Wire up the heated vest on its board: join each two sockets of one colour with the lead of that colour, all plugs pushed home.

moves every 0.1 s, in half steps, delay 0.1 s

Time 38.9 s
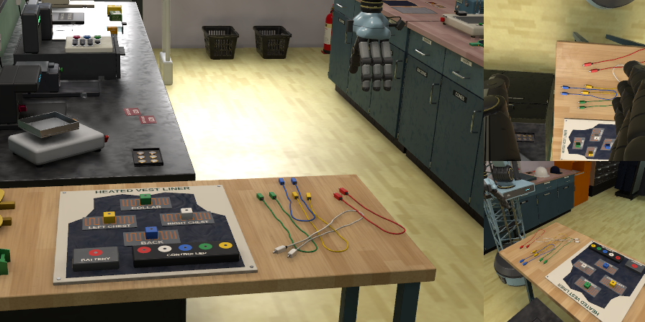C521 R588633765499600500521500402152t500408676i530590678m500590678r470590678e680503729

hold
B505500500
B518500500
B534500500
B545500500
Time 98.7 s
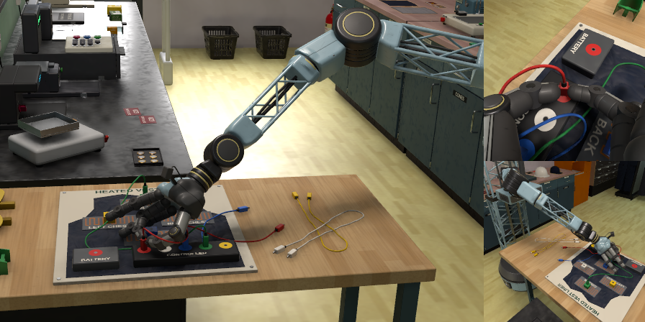C521 R453696630439556444433503575011t500482658i530618663m500516660r470615665e575598729

R532452526505498496500m500501500
R540440530510498493500t500499500
R546438531515498486500r500504496e530392493
R547438530520498483500t500501500
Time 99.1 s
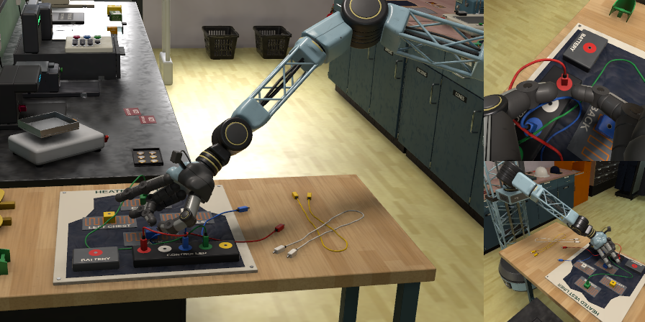C521 R460686636442561446433502574016t500479658i530625657m500518660r470621660e581579730

R551444532524496482500
R557448532527496480500
R565454536532496473500
R576454541540496467500
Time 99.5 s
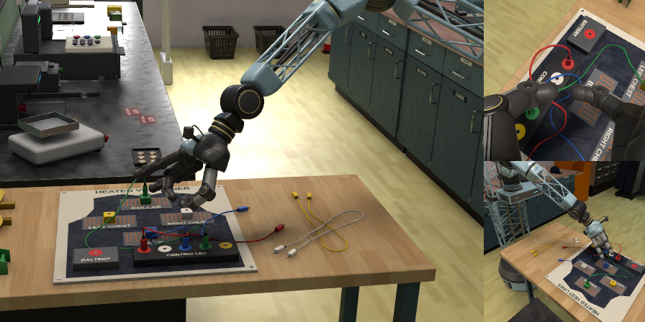C521 R472675643452576457431498573015t500480658i530625657m500518660r470622660e589556722

R586458545547494462500
R590464547548494461500e533430425
R592476549550494460500e523452428
R590488550552494459500e509472426
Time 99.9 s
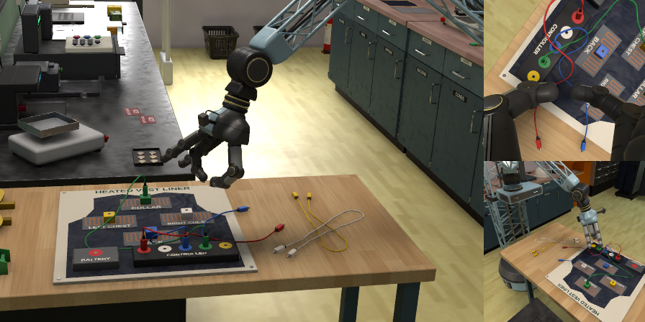C521 R491668654475595483428493569015t500480658i530625657m500518660r470622660e596540708

R590498547554494459500e499488426
R589510545554494459500
R589524545552494459500
R588544544550494460500
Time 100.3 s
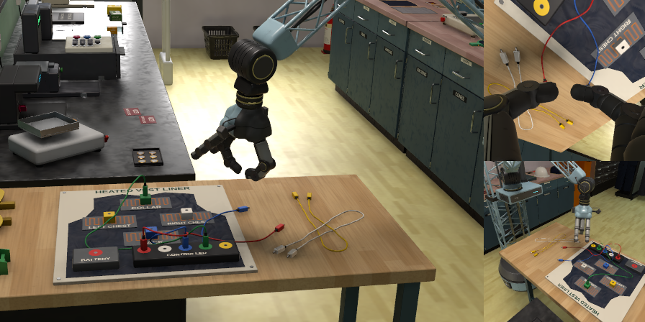C521 R511669665503598519423490563015t500480658i530625657m500518660r470622660e596540694

R580562540545494464500
R563582530538496471500e456568448
R541590522527496480500
R524584512516498488500
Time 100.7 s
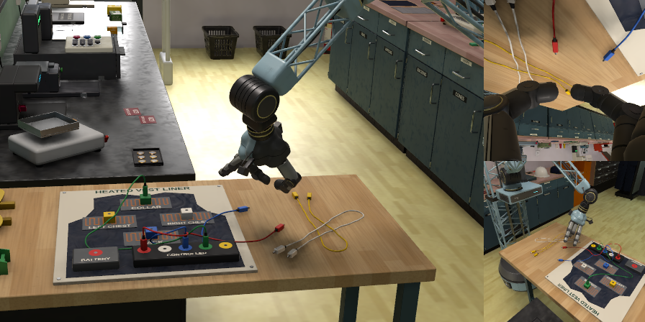C521 R526683674523586546419491557015t500480658i530625657m500518660r470622660e588552684

R511566504
R503544500
R500524500500498500500
R500510500
